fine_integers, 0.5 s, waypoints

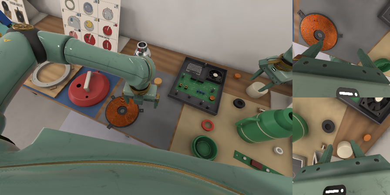R 540 -438 107, 0 0 -100, 92 40 0, 56. L 341 75 108, 0 0 -100, 0 -100 0, 110. Base. Camera 119 12 586, 46 9 -88, 18 -98 0
53981,-43834,10701,-17234,-26260,17,5608,34085,7490,10820,-31415,1,14,11000,0,0,0

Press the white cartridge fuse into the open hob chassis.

47574,-43840,9789,-11749,-30060,530,4608,34075,7477,10823,-31416,1,6,11000,-12,-13,-8
